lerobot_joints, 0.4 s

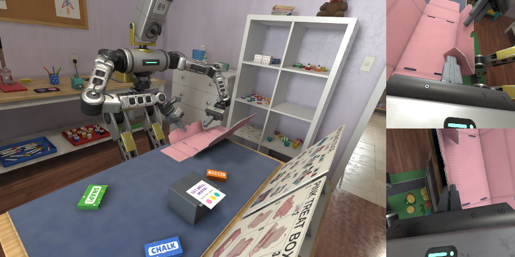R joints 58 41 -84 123 -142 56 -10, 402 -18 54, 41 50 -76, 88 0 48, 2. L joints 76 55 -105 92 -32 43 -93, 440 126 56, 1 -84 -54, -100 -1 0, 0. Torso joints 342. Base. Camera 1021 -754 494, -55 73 -41, 76 64 11
{"right_j1.pos": 58.1, "right_j2.pos": 41.1, "right_j3.pos": -84.0, "right_j4.pos": 123.2, "right_j5.pos": -141.6, "right_j6.pos": 56.3, "right_j7.pos": -10.1, "right_grip.pos": 2, "left_j1.pos": 76.3, "left_j2.pos": 54.9, "left_j3.pos": -104.7, "left_j4.pos": 92.5, "left_j5.pos": -31.9, "left_j6.pos": 43.0, "left_j7.pos": -93.0, "left_grip.pos": 0, "t1.pos": 341.9, "forward.pos": 0.0, "left.pos": 0.0, "turn_left.pos": 0.0}

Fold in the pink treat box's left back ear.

{"right_j1.pos": 58.0, "right_j2.pos": 41.1, "right_j3.pos": -84.1, "right_j4.pos": 122.9, "right_j5.pos": -141.0, "right_j6.pos": 55.8, "right_j7.pos": -10.4, "right_grip.pos": 0, "left_j1.pos": 74.6, "left_j2.pos": 60.0, "left_j3.pos": -101.1, "left_j4.pos": 85.5, "left_j5.pos": -30.0, "left_j6.pos": 52.3, "left_j7.pos": -97.7, "left_grip.pos": 0, "t1.pos": 341.4, "forward.pos": 0.0, "left.pos": 0.0, "turn_left.pos": 0.0}
